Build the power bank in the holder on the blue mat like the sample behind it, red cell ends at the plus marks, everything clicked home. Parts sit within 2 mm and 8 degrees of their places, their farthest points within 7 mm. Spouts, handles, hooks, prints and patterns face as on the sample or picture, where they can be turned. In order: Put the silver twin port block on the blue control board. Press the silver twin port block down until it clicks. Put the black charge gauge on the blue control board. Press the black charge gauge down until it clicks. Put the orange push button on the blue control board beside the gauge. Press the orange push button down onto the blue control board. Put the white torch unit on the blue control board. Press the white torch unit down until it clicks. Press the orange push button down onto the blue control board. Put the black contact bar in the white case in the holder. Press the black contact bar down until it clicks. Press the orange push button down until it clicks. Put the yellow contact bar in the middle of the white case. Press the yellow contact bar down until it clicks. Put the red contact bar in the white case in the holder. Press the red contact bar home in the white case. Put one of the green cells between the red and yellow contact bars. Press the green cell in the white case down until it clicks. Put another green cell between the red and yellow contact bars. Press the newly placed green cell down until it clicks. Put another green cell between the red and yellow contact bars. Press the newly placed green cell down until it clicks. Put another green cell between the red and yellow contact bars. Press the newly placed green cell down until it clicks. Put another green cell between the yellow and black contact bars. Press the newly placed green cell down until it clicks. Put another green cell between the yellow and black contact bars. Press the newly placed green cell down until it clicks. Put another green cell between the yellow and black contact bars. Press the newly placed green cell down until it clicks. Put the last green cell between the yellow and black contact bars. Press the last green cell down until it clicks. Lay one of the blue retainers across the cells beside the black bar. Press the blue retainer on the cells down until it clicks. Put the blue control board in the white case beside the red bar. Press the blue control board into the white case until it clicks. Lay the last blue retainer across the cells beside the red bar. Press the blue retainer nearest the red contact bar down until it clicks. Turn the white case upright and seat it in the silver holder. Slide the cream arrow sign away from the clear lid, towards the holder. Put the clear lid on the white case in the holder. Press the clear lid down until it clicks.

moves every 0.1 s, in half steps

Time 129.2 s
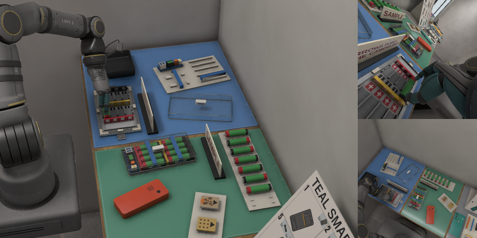C542 R445752547500600500520500402026t513512605i513565605m505537562e394670517

Ri500502500
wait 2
R502504499
R502510499
R502516499
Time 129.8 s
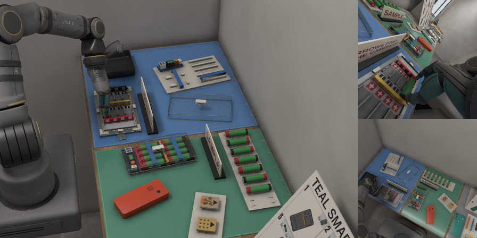C542 R445753547500600500520500402027t513512605i513566605m505537562e394670518

R501520498
R501520498
R501524498
R502526499502500501500t500501500i500501501
